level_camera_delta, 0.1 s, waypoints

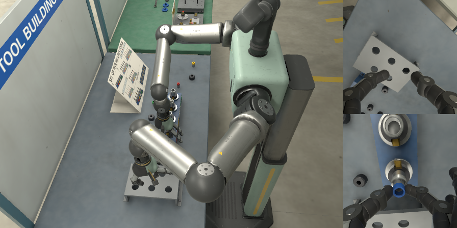R -85 1189 884, 1 100 -2, 99 -1 -11, 14, tips 0 -18 145, 23 79 145, 0 14 147, -23 79 145. L -144 1031 556, -1 100 0, -90 -1 -44, 32, tips 0 26 145, 23 -103 129, 0 -24 146, -23 -102 129. Base. Camera 1346, -4 75 66, 100 5 0

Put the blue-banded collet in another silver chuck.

R499507500501499501486t500507497i500500500m500489496r500500500 L500500500500500500501t500500500i500500500m500500500r500500500 B500500500
